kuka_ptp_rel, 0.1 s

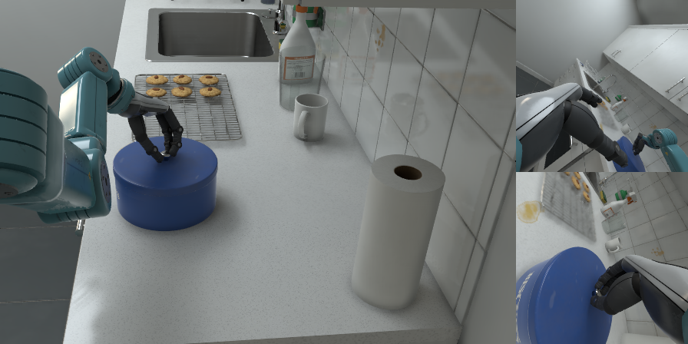R joints 45 5 -5 63 144 89 -145, 576 -379 1025, -22 -31 -92, 70 -71 7, 12, tips 16 33 124, 21 62 125, 5 60 125. L joints 55 47 -80 83 26 27 130, 538 113 1136, -2 -100 3, -100 2 3, 96, tips 15 12 123, 21 -106 124, 4 -106 125. Torso joints 458. Camera -445 -396 1612, 84 -14 -52, -13 -99 5

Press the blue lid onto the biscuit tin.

R: PTP_REL {A1 -0.12, A2 -0.05, A3 0.00, A4 -0.37, A5 -0.06, A6 -0.37, A7 0.31}
R: GRIP(0.0)
